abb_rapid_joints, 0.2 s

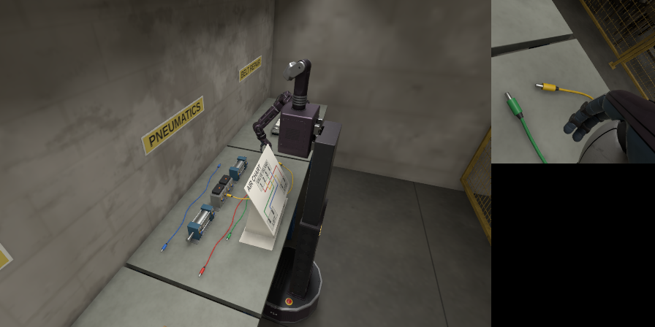R joints 74 63 -122 92 -93 68 10, 333 -366 140, 20 13 -97, -91 -34 -23, 33, tips 12 16 104, 20 62 106, 5 62 106, -8 34 55, -18 33 50. Torso joints 933. Base. Camera -197 1148 1132, 34 -75 -56, -91 -41 0
MoveAbsJ [74.0,63.1,-121.6,92.2,-93.1,67.7,9.7], vmax, fine, tool0;
g_MoveTo 33.1;
Set_thumb [12.3,16.4,104.5];
Set_index [20.1,61.8,105.5];
Set_middle [5.3,62.2,105.8];
Set_ring [-8.1,34.2,55.2];
Set_little [-17.7,32.8,49.8];
Set_torso [933.4];
Set_base [0.0,0.0,0.0];

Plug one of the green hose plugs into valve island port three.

MoveAbsJ [68.2,61.6,-120.5,78.1,-85.4,66.0,5.0], vmax, fine, tool0;
g_MoveTo 33.6;
Set_thumb [12.4,16.1,104.8];
Set_middle [5.2,62.7,105.8];
Set_ring [-8.2,34.5,55.1];
Set_little [-17.4,32.8,49.9];
Set_base [0.1,0.0,0.0];
